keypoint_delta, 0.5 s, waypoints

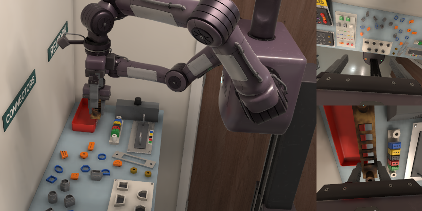R -188 1040 1688, 0 100 0, 100 0 -5, 39. L -122 617 1101, 0 100 0, 1 0 100, 110. Base. Camera 1138, 4 51 86, 100 -7 0

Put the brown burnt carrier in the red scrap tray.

R497503504541500497462500502 L497500505500501499500500499 B549472500
